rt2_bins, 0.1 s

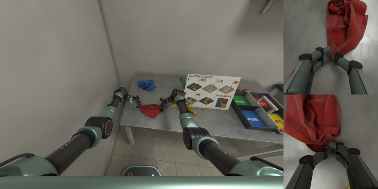R 611 -184 821, 12 33 -93, 99 -13 9, 0, tips 0 -5 145, 12 3 147, -12 2 146. L 632 23 841, 10 -58 -81, -98 6 -17, 0, tips 0 6 146, 12 -7 147, -12 -7 148. Base. Head 0 49. Camera 133 0 1552, 66 0 -75, 0 -100 0

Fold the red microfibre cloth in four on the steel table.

0 128 128 131 128 128 128 255 128 128 128 128 128 128 128 128 128 128 128 129 128 128 128 255 128 128 128 128 128 128 128 128 128 128 128 128 128 128
